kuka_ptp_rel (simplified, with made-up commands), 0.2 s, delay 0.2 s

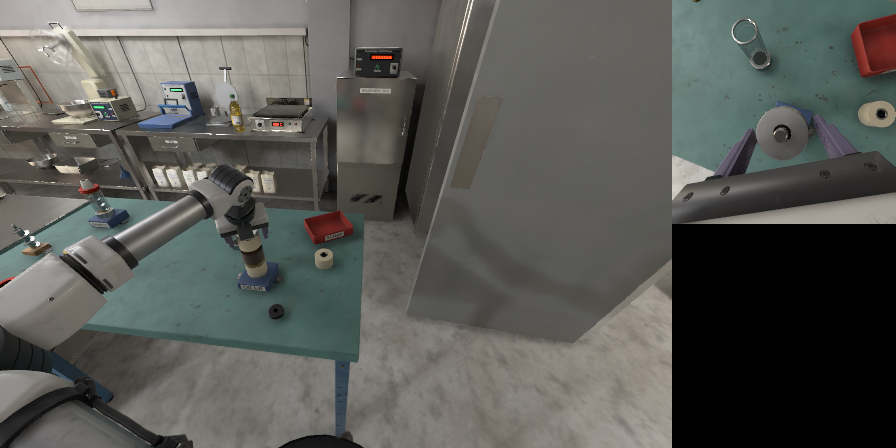R joints -69 101 83 105 96 78 -54, 792 151 167, 40 10 -91, 27 -96 1, 79. Torso joints 636. Base. Camera 256 -12 593, 79 -12 -60, -14 -99 0

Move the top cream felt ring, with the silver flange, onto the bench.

PTP_REL {A1 0.03, A2 -0.01, A3 0.04, A4 -0.07, A5 0.01, A6 -0.01, A7 0.06}
GRIP(48.8)
